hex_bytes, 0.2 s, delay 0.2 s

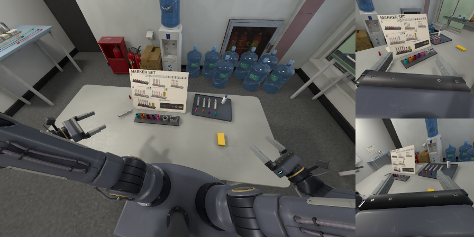R 353 472 192, -48 11 87, 86 24 45, 110. L -411 505 331, 66 24 71, 73 0 -68, 110. Base. Head 14 56. Camera 760, 0 83 56, 100 0 0

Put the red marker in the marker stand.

8027F38018008008000007FA7FA7F680080080000090C66683C800800
